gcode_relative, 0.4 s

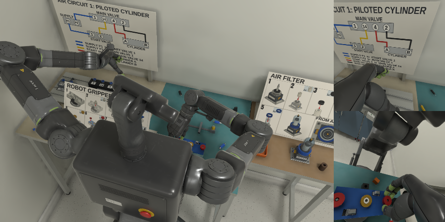R 342 -39 83, 0 0 -100, -89 45 0, 20, tips 14 28 125, 24 63 126, 6 63 126, -10 40 66, -21 39 60. L 532 302 271, 29 -51 -81, -87 -50 0, 96, tips 15 12 123, 21 -106 124, 4 -106 125, -13 -107 122, -28 -104 102. Base. Camera -355 -198 1159, 61 19 -77, 30 -95 0

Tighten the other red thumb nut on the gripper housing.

T1 G91 G1 X-0.1 Y0.3 Z0.1 A0.0 B0.0 C0.0 S3.5
T1 M100 (thumb) 1.2 15.0 -3.9
T1 M100 (index) -1.0 -2.4 -1.9
T1 M100 (middle) 0.1 -1.2 -1.6
T1 M100 (ring) 0.0 0.0 -3.1
T1 M100 (little) -0.3 0.0 -3.1
T2 G91 G1 X0.0 Y0.4 Z-0.1
